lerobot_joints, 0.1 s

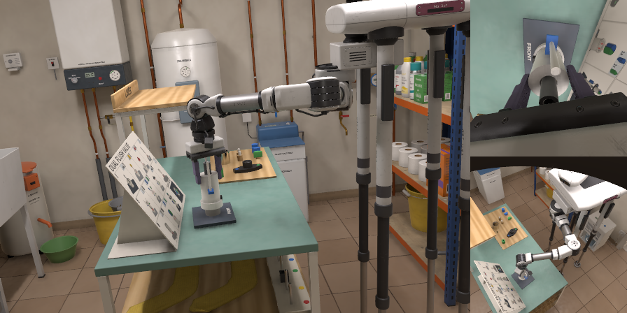R joints -81 100 92 103 80 85 -141, 679 247 135, 1 -1 -100, 87 50 0, 59. Torso joints 675. Base. Camera 483 1548 572, 8 -96 -28, -99 -5 -10
{"j1.pos": -81.2, "j2.pos": 100.5, "j3.pos": 92.1, "j4.pos": 102.6, "j5.pos": 79.8, "j6.pos": 85.2, "j7.pos": -140.5, "grip.pos": 54, "t1.pos": 675.3, "forward.pos": 0.0, "left.pos": 0.0, "turn_left.pos": 0.0}

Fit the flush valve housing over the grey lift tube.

{"j1.pos": -81.2, "j2.pos": 100.5, "j3.pos": 92.2, "j4.pos": 102.6, "j5.pos": 79.8, "j6.pos": 85.2, "j7.pos": -140.5, "grip.pos": 64, "t1.pos": 675.3, "forward.pos": 0.0, "left.pos": -0.2, "turn_left.pos": 0.0}
